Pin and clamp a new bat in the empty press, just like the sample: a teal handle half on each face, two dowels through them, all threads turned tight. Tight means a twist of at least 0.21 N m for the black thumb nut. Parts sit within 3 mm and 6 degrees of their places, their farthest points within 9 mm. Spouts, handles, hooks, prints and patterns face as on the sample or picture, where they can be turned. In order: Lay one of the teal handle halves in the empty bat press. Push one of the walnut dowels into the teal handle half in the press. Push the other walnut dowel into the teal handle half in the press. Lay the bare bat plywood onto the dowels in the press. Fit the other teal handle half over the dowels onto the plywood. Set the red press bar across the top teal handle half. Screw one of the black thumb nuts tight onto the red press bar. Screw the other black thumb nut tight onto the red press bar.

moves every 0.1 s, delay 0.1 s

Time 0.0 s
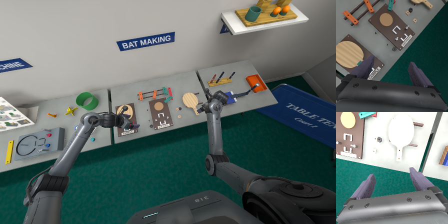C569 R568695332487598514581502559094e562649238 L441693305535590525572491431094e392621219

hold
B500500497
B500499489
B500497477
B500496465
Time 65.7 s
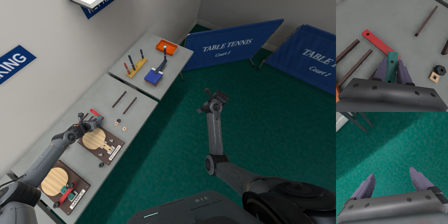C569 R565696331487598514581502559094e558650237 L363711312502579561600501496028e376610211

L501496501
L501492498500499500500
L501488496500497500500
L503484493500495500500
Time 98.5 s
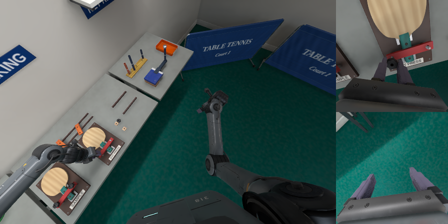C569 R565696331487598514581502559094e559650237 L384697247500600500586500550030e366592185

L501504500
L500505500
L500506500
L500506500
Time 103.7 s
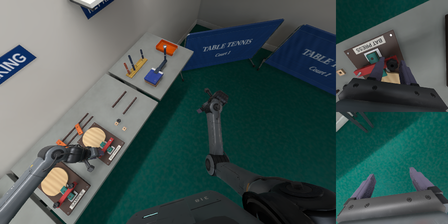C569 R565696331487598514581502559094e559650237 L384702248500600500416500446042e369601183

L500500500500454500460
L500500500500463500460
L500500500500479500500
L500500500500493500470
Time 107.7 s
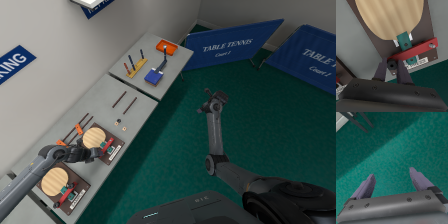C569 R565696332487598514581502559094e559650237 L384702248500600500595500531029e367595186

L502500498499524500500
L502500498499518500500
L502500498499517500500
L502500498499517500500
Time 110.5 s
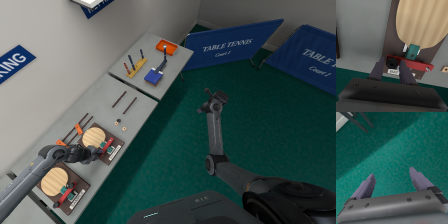C569 R565696331487598514581502559094e559650237 L384702247500600500537500593042e367596186

L500500500500450500500
L500500500500462500500
L500500500500476500500
L500500500500482500500
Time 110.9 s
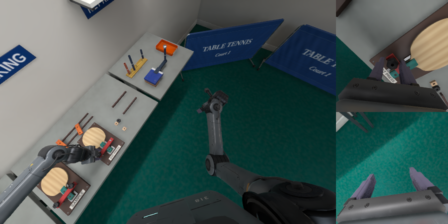C569 R565696331487598514581502559094e559650237 L384702248500600500474500597042e367597185

L500500500500483500500
L500500500500483500500
L501500500500481500500
L501500500500468500500
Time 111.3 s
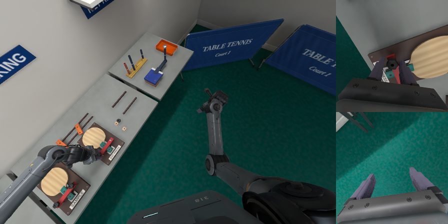C569 R565696331487598514581502559094e559650237 L384702248500600500452500588042e368598184

L500500500500455500500
L500500500500450500500
L500500500500448500500e501502500
L500500500500448500500
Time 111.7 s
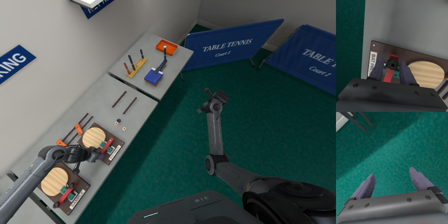C569 R565696331487598514581502559094e559650237 L384702247500600500407500536042e368599184

L499500500500448500500
L500500500500448500500
L500500500500447500500
L500500500500448500500
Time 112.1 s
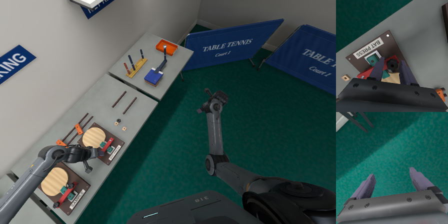C569 R565696331487598514581502559094e559650237 L384702247500600500406500467042e369601183

L500500500500449500460
L500500500500454500460
L500500500500463500460
L500500500500479500500
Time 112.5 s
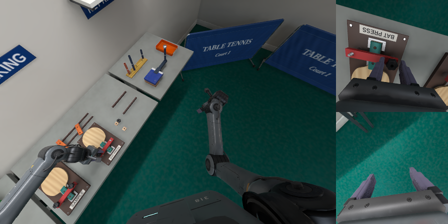C569 R565696331487598514581502559094e559650237 L384702248500600500460500408041e370603182

L500501500500493500465
hold
hold
hold
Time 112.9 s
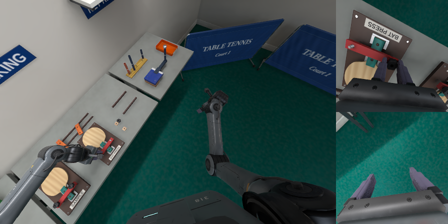C569 R565696331487598514581502559094e559650237 L384702248500600500472500404030e370604182

hold
hold
L500501500500516500500
L500501500500532499500
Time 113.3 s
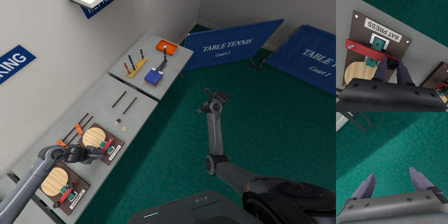C569 R565696331487598514581502559094e559650237 L384702248500600500469500405030e370604182

L500501500500543499500
L500501500500549500500
L501501500500553500500
L501501501500553500500
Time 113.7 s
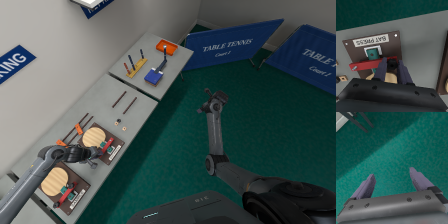C569 R565696331487598514581502559094e559650237 L384702247500600500417500444030e369602182

L501501501500553500500
L501501501500553500500
L501501501500553499500
L502501501500553500500
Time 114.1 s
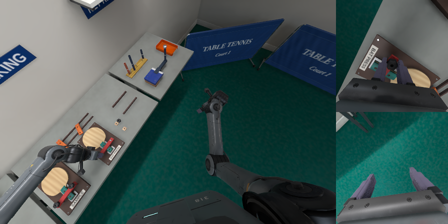C569 R565696331487598514581502559094e559650237 L384702247500600500402500521030e369600183

L502501501500552500500
L502501501500552500500
L502501501500553500500
L503501500500553500500
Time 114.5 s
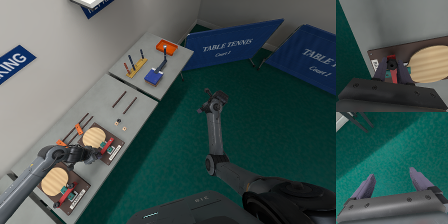C569 R565696331487598514581502559094e559650237 L383702247500600500438500578030e368598184

L503501500500553500500
L503501500500550500500
L503501500500538500500
L503501499500525500500
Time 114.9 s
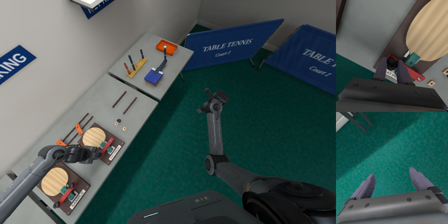C569 R565696331487598514581502559094e559650237 L383702248500600500518500598030e367597185

L503501499500519500500
L503501499500518500500
L503501499499518500500
L503501499499518499500
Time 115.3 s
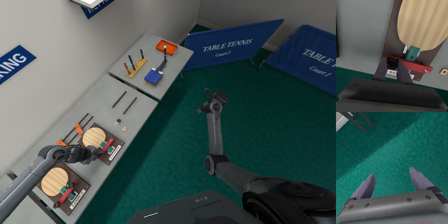C569 R565696331487598514581502559094e559650237 L383702248500600500546500589030e367597185

L503501499499518499500
L503501499499518500500
L503501499500518500500
L503501499500517500500
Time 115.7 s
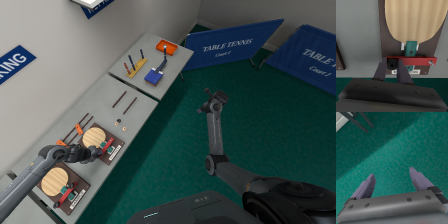C569 R565696331487598514581502559094e559650237 L383702248500600500568500574030e367596186

L503501499499517500500
L503501499499520500500
L502501498499533500500e498495503
L502501498499546500500
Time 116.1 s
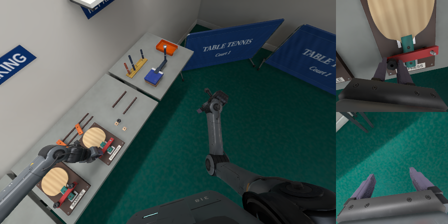C569 R565696331487598514581502559094e559650237 L384702248500600500583500555030e367596186

L502501498499551500500
L502501498499552500500
L502501498499553500500
L501501498500553500500
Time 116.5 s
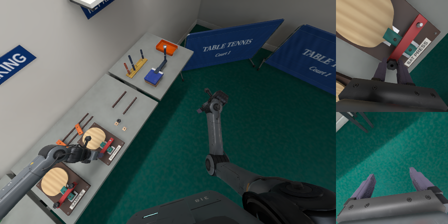C569 R565696331487598514581502559094e559650237 L384702248500600500597500475030e366594187

L501501498500552500500
L501501498500551501512
L501501499500546501500
L501501499500537500500
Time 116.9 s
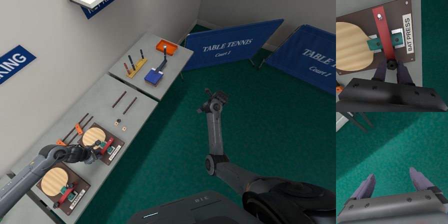C569 R565696332487598514581502559094e559650237 L384703248500600500559500419030e366593188

L500501499500521500500
L500501499500505500500
L500501499500486500500
L500500500500472500500
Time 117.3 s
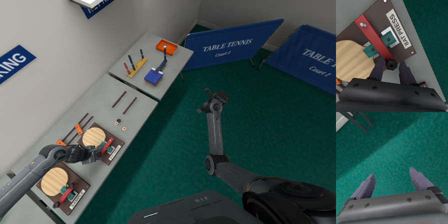C569 R565696331487598514581502559094e559650237 L384703247500600500531500405042e366593188

L500500501500472500500
L500500501500478500500
L500500500500482500500
L500500500500483500500
